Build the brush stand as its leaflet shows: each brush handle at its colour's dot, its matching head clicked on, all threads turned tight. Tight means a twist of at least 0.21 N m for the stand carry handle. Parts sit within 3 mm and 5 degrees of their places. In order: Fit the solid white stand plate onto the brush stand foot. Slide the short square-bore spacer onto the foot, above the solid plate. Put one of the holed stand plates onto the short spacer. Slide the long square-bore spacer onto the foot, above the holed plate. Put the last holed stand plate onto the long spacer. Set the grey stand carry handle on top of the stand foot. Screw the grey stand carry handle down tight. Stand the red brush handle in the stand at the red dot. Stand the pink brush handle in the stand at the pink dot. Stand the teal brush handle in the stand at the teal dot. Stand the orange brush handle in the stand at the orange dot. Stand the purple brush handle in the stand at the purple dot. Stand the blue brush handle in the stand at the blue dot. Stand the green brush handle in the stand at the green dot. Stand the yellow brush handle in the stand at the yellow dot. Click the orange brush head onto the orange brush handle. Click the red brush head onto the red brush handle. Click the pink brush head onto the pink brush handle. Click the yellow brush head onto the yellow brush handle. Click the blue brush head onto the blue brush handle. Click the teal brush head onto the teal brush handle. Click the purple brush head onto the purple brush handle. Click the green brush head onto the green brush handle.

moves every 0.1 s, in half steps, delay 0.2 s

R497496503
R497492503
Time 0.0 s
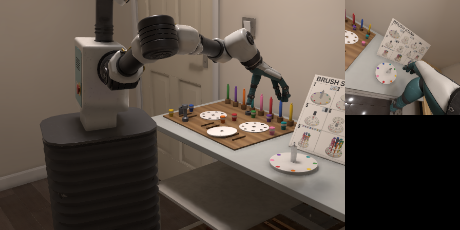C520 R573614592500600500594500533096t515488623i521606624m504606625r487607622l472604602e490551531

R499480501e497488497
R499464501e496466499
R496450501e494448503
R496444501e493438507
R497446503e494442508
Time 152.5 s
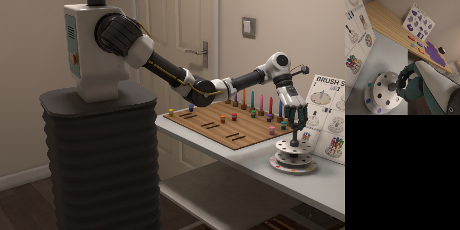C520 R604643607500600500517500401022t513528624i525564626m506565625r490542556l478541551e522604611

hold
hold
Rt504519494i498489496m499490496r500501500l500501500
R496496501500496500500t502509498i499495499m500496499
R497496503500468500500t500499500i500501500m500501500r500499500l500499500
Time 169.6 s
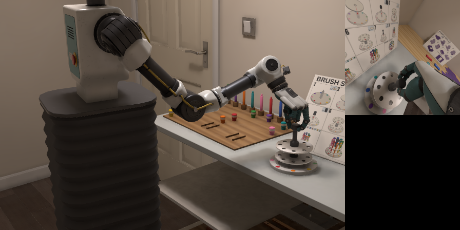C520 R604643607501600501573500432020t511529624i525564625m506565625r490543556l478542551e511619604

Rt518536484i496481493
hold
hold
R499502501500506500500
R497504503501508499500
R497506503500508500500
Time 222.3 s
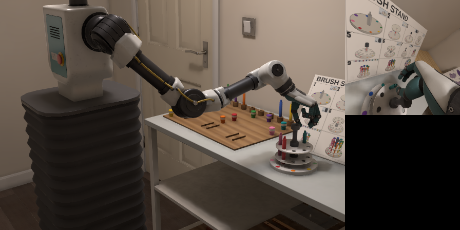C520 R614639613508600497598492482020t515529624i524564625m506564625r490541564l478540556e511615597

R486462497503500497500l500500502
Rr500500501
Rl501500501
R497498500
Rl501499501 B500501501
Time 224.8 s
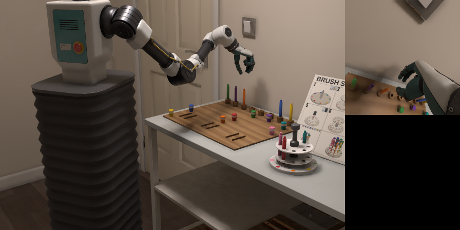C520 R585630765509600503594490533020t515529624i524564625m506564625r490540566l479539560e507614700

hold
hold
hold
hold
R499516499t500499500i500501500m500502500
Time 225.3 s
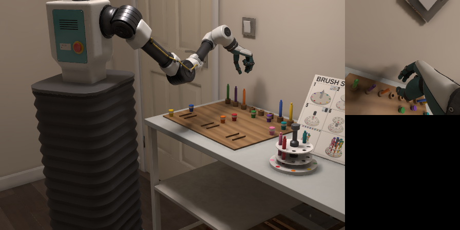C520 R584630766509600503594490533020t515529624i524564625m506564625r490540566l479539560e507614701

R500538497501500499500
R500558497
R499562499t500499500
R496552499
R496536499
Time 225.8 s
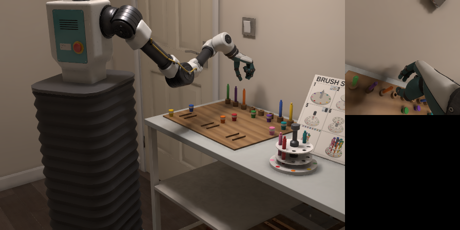C520 R585642766510599503594490533022t515528624i524565625m506566625r490540566l479539560e505617698

R496516499
hold
R497496500
hold
R499498499
R499512499
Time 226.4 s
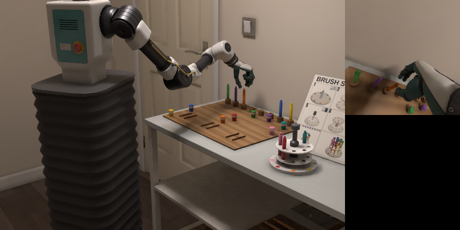C520 R585648766510599503594490533023t515528624i524565625m506566625r490540566l479539560e503619698

R499526499
R497532500
R497526500
R497512500
hold
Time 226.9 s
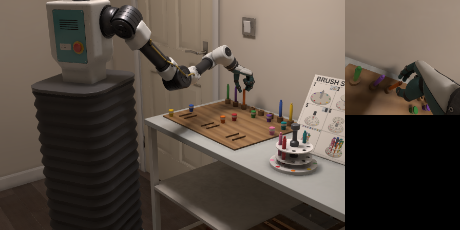C520 R585655766510599503594490533023t515528624i524565625m506566625r490540566l479539560e502620698

hold
Rt500505500i500495500m500495500
R499496499
Rt500505500i500495500m500495500
Rt500505500i500494500m500495500
Rt500504500i500495500m500495500
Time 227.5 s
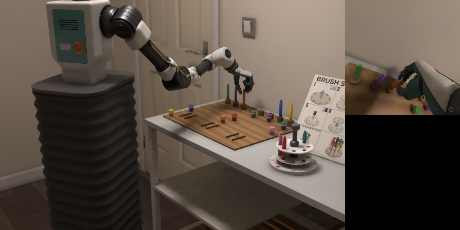C520 R585655766510599503594490533014t515532624i524561625m506561625r490540566l479539560e502620698

Rt500504500i500494500m500495500
Rt500501500i499494500m500495500
R496492499t500502499i499498499m500499499
R496472499t500507497i499498498m500498498r500500499l500500499
R499448499t501513496i499497498m500497498r500500497l500500497
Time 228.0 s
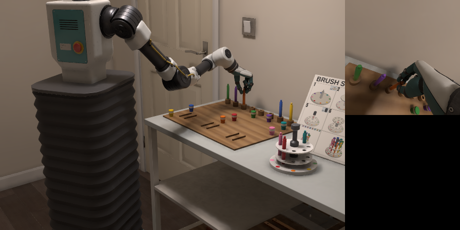C520 R585655766510599503594490533006t515534625i524554626m506556626r490540566l479539560e502620698

R499422499t501513496i499495498m500496498l501500497
R497406500m500495498r500500497
R496398499t501510497i498494498r500500497l501501497
R496396499
R496400496r500500497l500500498
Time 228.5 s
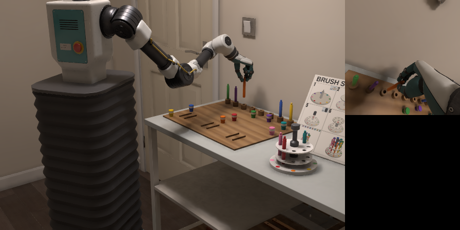C520 R585634766510599504594489533004t515537624i524556626m507557625r490540562l479539556e506616699

R493402493i499494498r500501497l500500498
R484420482
R476442473r500501497l500501498
R480470477
hold
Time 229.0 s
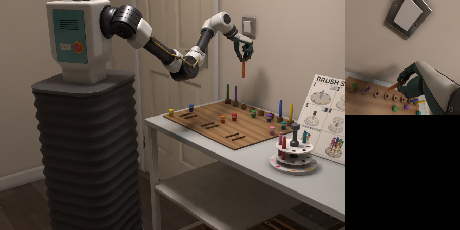C520 R582613762510599504594489533004t515537624i524555626m507557625r490541558l479540553e511611701

Rr500501499l500501499
hold
hold
Rr500501499l500501499
B499499498
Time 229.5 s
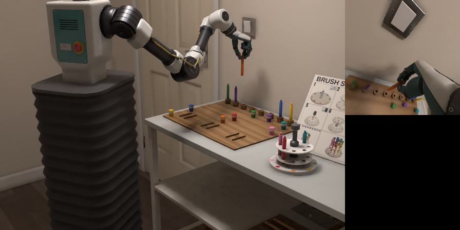C520 R581612761510599503594490533004t515537624i524555626m507557625r490542557l478541551e511611700

B496496494
B491492487
B486488480
B481484474
B477480469
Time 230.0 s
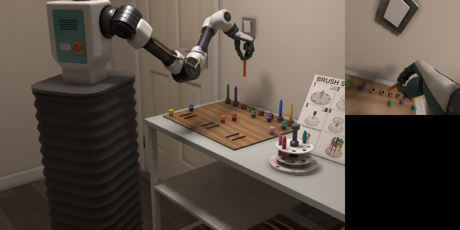C520 R585612751510599503595490530004t515537624i524555626m507557625r490543556l478542551e513611691

B474477464
B471475459
B469473456
B467472454
B465471452
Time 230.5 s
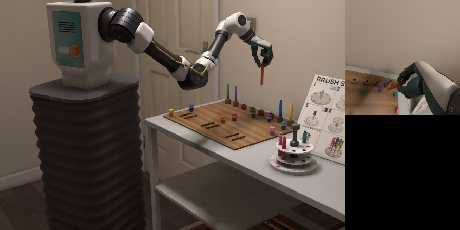C520 R598612706510599502598490516004t515537624i524555626m507557625r490543556l478542551e518611658

B465471451
B466471452
B467472454
B468473455
B471475459
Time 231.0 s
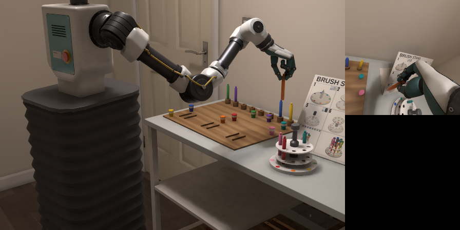C520 R605612647510599500599490497004t515537624i524555626m507557625r490543556l478542551e517611616

B473477463
B477480469
B482484474
B486488480
B490492486
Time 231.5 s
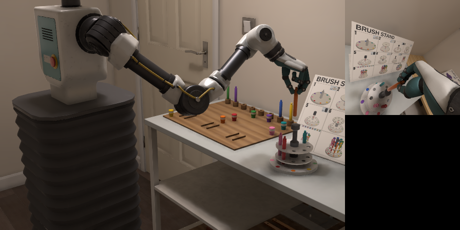C520 R602612604510599499598490484004t515537624i524555626m507557625r490543556l478542551e511611585

B496496493
hold
hold
hold
hold
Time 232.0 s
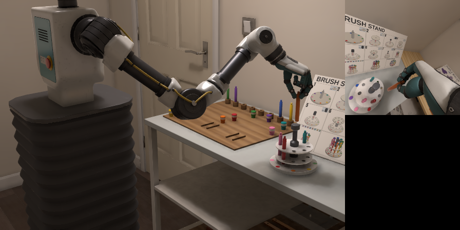C520 R601612597510599498598490482004t515537624i524555626m507557625r490543556l478542551e510611580

hold
hold
hold
hold
R496498501
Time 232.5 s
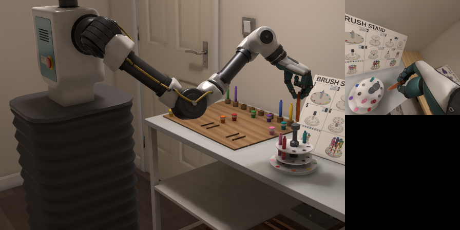C520 R601612596510599498598490482004t515537624i524555626m507557625r490543556l478542551e510611579

R492512497
R489530494
R490554496501500501500
R496570499
R497576500
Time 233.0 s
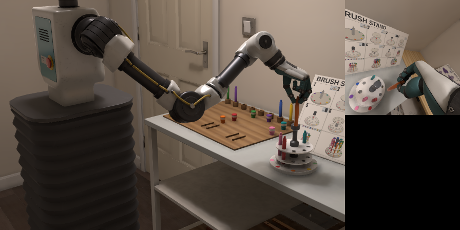C520 R600619596510600498598490482004t515537624i524555626m507557625r490543556l478542551e507614576

R496566501
R496550501
R496532501
R497514500
R497502500t502510497m499494497
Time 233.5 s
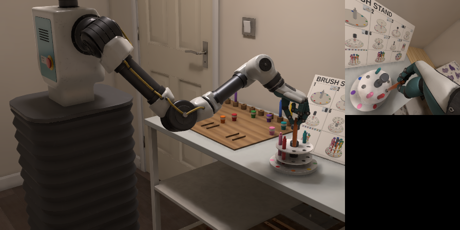C520 R600636596509600499598491481004t515537624i524555626m507557625r490543556l478542551e501619575

hold
hold
hold
hold
hold
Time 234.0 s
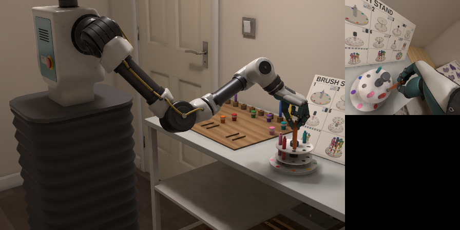C520 R600636596509600499598491482004t516536624i524555626m506556625r490543556l478542551e501620575

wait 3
R497500500500498500500m500496498
R499502499501498501500
R499504499
R499504501503500500500
R497506503
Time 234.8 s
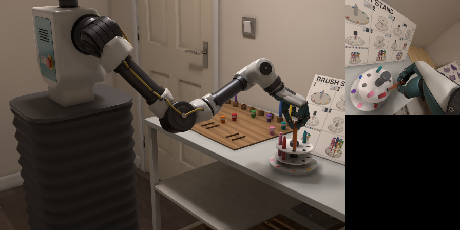C520 R600637595509600499598491482004t516536624i524555626m506556625r490543556l478542551e501620574

R497504500
R497504500
R497504500
hold
hold
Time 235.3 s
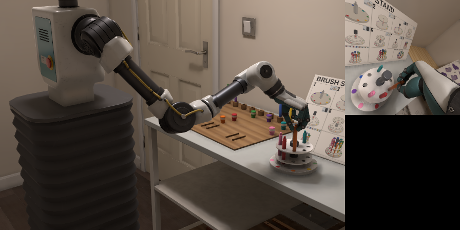C520 R600640596509600500598492482004t516536624i524555626m506556625r490543556l478542551e500620574

Rt500510497
hold
hold
hold
hold
R497498500
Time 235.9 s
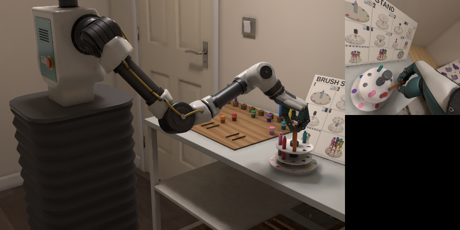C520 R600640596509600500598492482004t515536624i524555625m506556625r490543556l478542551e500620574

R497512500
R497528500
R499536501
R499538501
R497534500
R497528500500500500500
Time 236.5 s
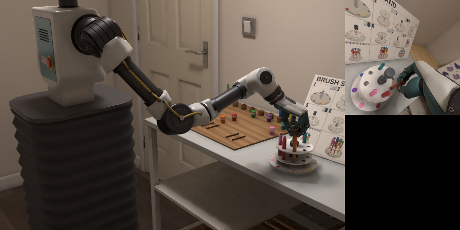C520 R600647596509600500598492482004t515536624i524555625m506556625r490543556l478542551e498622574

R497514500
hold
hold
hold
R497496500500502500500t500505498i500497499m500498499
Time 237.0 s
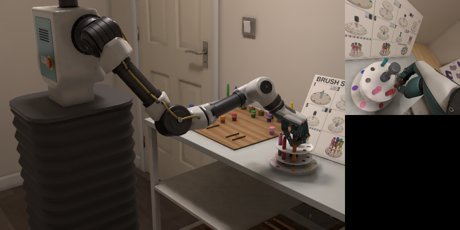C520 R600652596508600500598492482004t515536624i524555625m506556625r490543556l478542551e497623574

Rt500501500i500499500m500499500
Rt500498500i500502500m500502500
Rt500496500i500505500m500504500
Rt500494500i500509500m500507500r500499502l500499501
R497492503m500506500r500497503l501497503
R497476503t500498500i499504500r500498506l500498504
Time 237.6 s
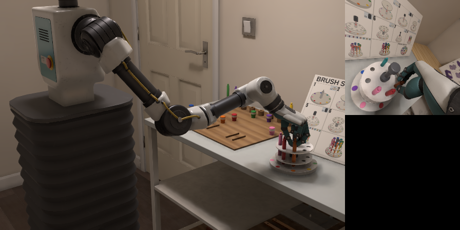C520 R600652595508600500598492481013t515532624i524560626m506560625r490542556l478542551e497623575

R499454501m500501500r500499504l501498506
R501432504500498500500r500500503
R504418513500496500500r500500502l501500504
R518426533499492499500r500500502l500500502
R531442554499486499500r500500502l500500502
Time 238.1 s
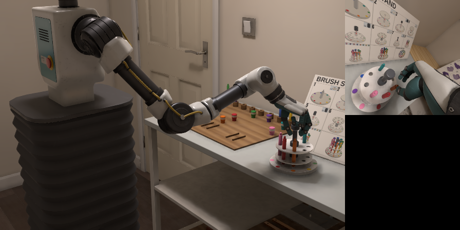C520 R601640597508600501598492483019t515530624i523564626m506564625r490540562l479539558e501620575

R538464567497484500500r500500502
R541480569497482497500r500500502
R531500557499486496500r500500502
R518516535500490497500
R507514516
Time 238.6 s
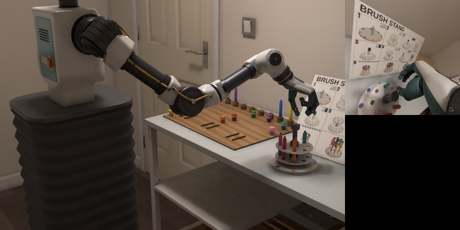C520 R611632613509600500599491497019t515530624i523564626m506564625r490540565l479539560e509610591

R499502504
hold
hold
B501501501
B504505507
